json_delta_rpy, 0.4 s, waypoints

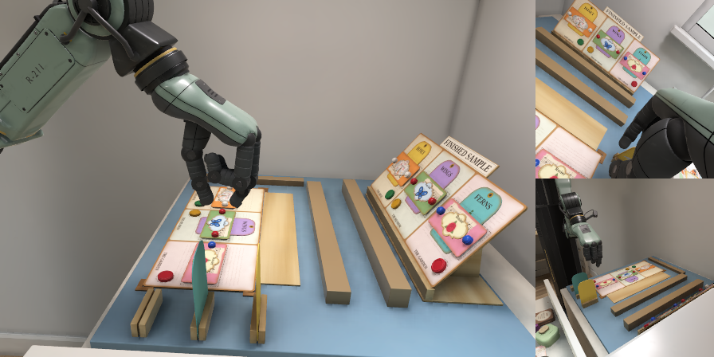R 526 -234 170, -3 1 -100, 94 -33 -3, 9, tips 20 36 149, 21 77 150, 8 52 89, -13 48 80. Camera 440 -684 378, 30 88 -37, 95 -31 4

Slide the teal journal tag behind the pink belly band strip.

{"arm": {"position": {"x": -38.9, "y": -66.8, "z": -2.9}, "rotation": {"roll": -1.1, "pitch": -1.7, "yaw": -0.2}, "grip": 0.09, "thumb": {"thumb_x": 0.1, "thumb_y": -0.2, "thumb_z": 0.0}, "index": {"index_x": -0.1, "index_y": 0.0, "index_z": 0.0}, "middle": {"middle_x": 0.0, "middle_y": -0.1, "middle_z": 0.0}, "ring": {"ring_x": 0.0, "ring_y": 0.0, "ring_z": -0.6}}}
